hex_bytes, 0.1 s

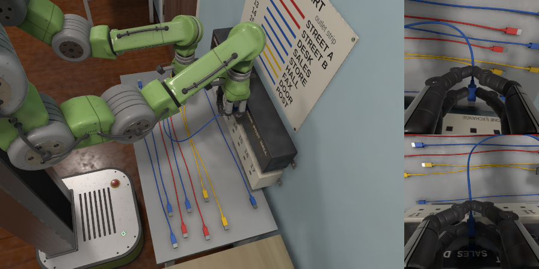R 141 688 532, -1 100 0, -28 0 96, 0, tips 18 -5 146, 18 4 147, -18 11 146, -18 -12 146. L 9 801 692, 0 100 -1, -35 1 94, 0, tips 18 5 146, 18 -3 147, -18 -10 145, -18 13 145. Base. Camera 925, 8 84 54, 100 -10 0

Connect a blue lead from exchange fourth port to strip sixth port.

7E38047FF800800800FFF800800800800800800800800800800800800800800800800800800FFF800800800800800800800800800800800800800800800
